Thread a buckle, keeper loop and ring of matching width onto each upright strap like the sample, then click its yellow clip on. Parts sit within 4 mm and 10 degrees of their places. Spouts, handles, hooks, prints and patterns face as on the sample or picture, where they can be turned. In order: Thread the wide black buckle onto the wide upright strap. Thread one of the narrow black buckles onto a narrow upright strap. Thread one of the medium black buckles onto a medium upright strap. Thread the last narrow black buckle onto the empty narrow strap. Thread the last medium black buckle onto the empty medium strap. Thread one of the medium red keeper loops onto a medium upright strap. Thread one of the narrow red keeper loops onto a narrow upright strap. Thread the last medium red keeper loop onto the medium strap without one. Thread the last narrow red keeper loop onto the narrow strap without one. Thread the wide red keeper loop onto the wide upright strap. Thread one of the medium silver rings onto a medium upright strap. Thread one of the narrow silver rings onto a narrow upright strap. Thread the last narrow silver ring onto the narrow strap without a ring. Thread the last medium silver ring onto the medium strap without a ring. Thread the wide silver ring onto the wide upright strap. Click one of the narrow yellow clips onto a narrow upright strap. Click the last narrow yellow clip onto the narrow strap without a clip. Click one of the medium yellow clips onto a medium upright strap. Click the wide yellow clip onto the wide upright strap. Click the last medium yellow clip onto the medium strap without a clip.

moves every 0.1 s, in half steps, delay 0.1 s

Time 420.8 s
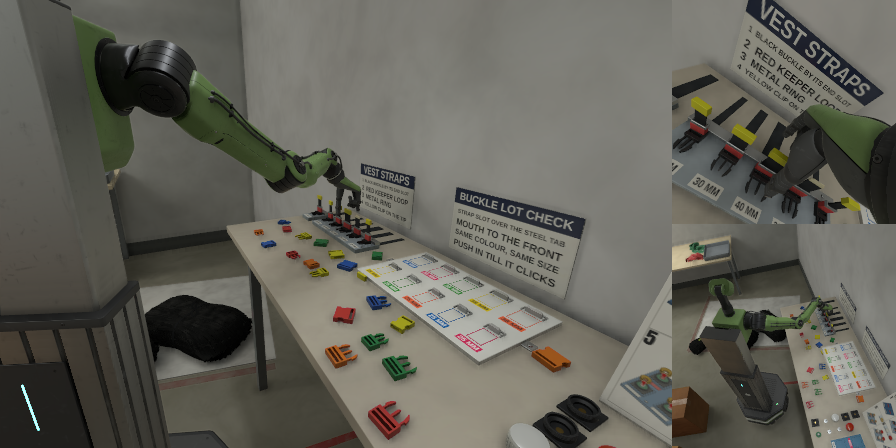C518 R513580550502600502586498550058t515499626i519599626m505544589r490540564e468531465

Rm501498493
Rm501500495
hold
hold
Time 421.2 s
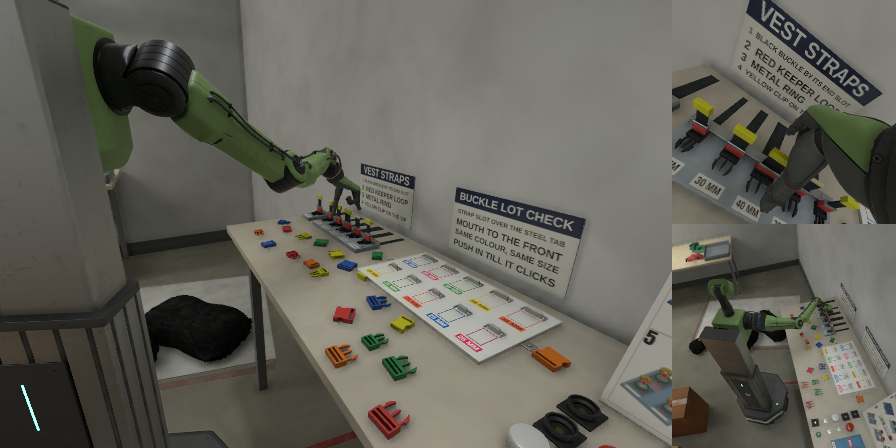C518 R512580550502600502586497550069t515488623i516602625m506543576r490540566e468531465

hold
R499480498499502498500t500506501i500498500
R501462493501506497500t500516501i500490500
R506452472504522500500t499516501i499490500
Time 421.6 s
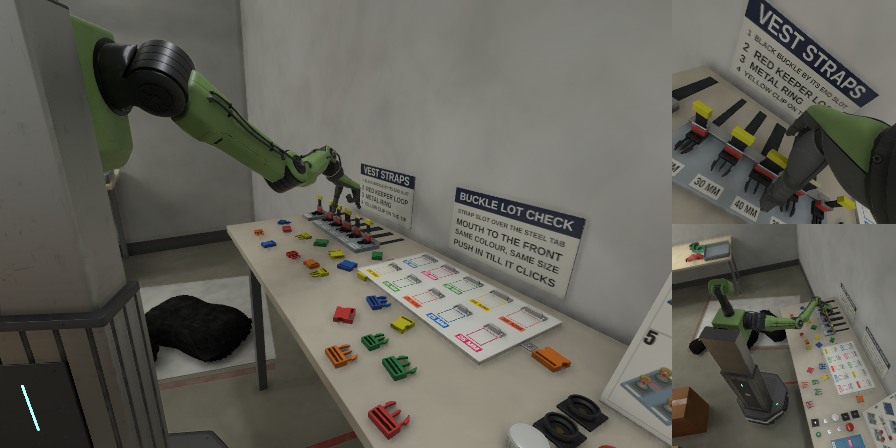C518 R512577550502600502587497549065t515491624i516599626m506544575r490540566e468531465

R510452450511542503500t499513500
R512468431517556503500t500513500i500491499
R510490419521562503500t500507500i500489500
R506500414524564499500t500506500i500489500
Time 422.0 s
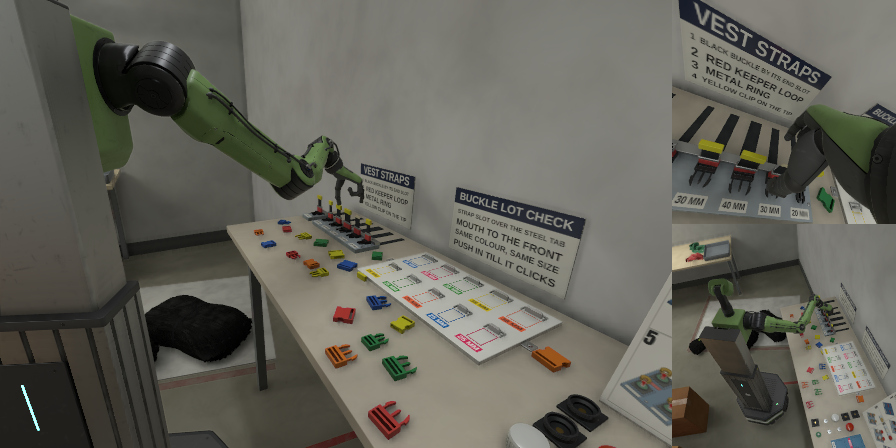C518 R514569538503599512598495518041t515509624i515587625m506544575r490540566e474533457

R502502411528564497500t500504500i500495500
R498504409530562494500i500497500
R495504406531560491500t500499500i500499500
R492504405530556489500t500504500i500493500m500500499r500500499
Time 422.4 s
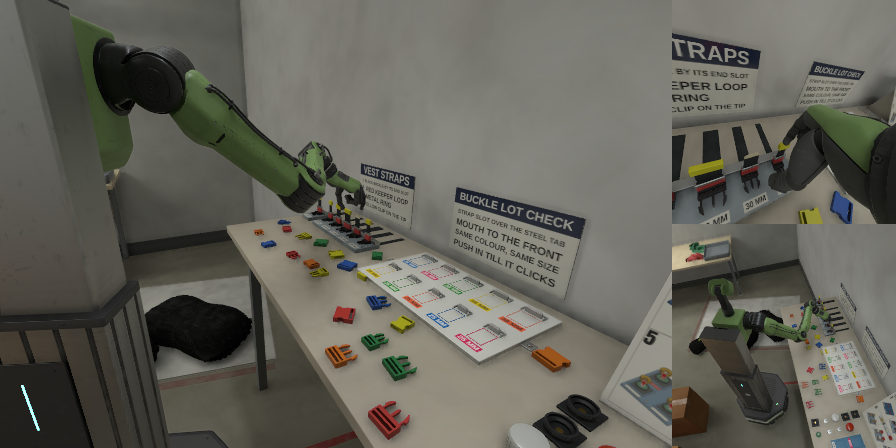C518 R515569519517594529595493470032t515514624i515579625m506544575r490540566e481537441

R489504404532554488500t500501500i500499500m499500500r500500501
R488504410531548486500t500506499i500495499m500500499r500500499
R489502420528540488500t501500500i500503500m500500501r500500501
R491502442522528491500t500499500i500503500
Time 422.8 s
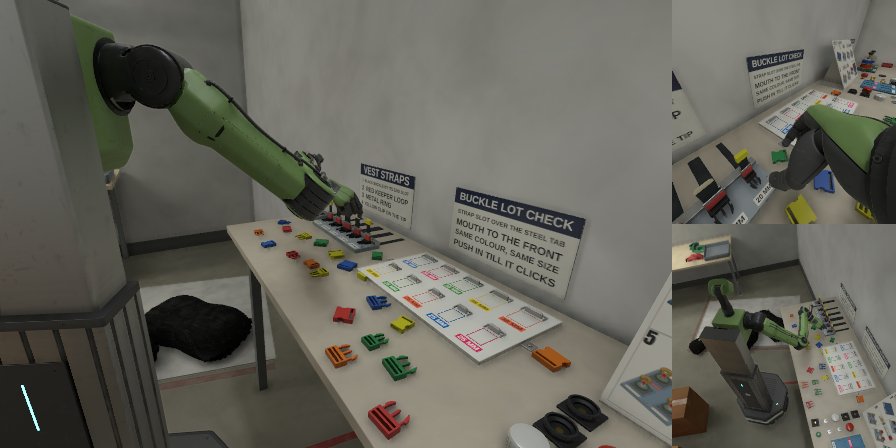C518 R514569500538583541576496436027t515517624i515574625m506544574r490540566e487537426

R494502462514518493500
R497502481505510497500
hold
R498500501500500500500m500500499
